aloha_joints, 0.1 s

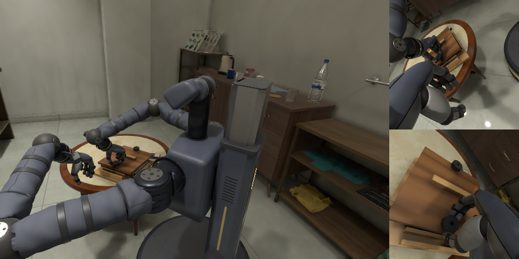R joints 102 3 -114 76 99 -107 166, 522 -62 551, -1 0 -100, -14 -99 0, 29, tips 16 25 124, 23 70 125, 6 67 124, -10 43 56, -22 42 51. L joints 85 64 -74 116 113 -71 -34, 432 184 647, 0 0 -100, -10 99 0, 36, tips 15 -21 124, 21 -72 126, 4 -72 126, -12 -73 122, -28 -75 109. Torso joints 284. Base. Camera -225 621 1199, 38 -83 -41, -89 -45 9
[1.492, 1.118, -1.286, 2.016, 1.981, -1.233, -0.595, 0.37, 0.015, -0.021, 0.124, 0.021, -0.072, 0.126, 0.004, -0.072, 0.126, -0.012, -0.073, 0.122, -0.028, -0.075, 0.109, 1.772, 0.047, -1.990, 1.331, 1.731, -1.864, 2.899, 0.30, 0.016, 0.025, 0.124, 0.023, 0.070, 0.125, 0.006, 0.067, 0.124, -0.010, 0.043, 0.056, -0.022, 0.042, 0.051, 0.284, 0.000, 0.000, 0.000]

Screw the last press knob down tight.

[1.492, 1.118, -1.286, 2.016, 1.981, -1.233, -0.595, 0.38, 0.015, -0.021, 0.124, 0.021, -0.073, 0.126, 0.004, -0.072, 0.126, -0.012, -0.072, 0.122, -0.028, -0.075, 0.109, 1.774, 0.048, -1.990, 1.339, 1.724, -1.861, 2.888, 0.33, 0.016, 0.023, 0.124, 0.023, 0.073, 0.125, 0.006, 0.069, 0.124, -0.010, 0.043, 0.056, -0.022, 0.042, 0.051, 0.284, 0.000, 0.000, 0.000]
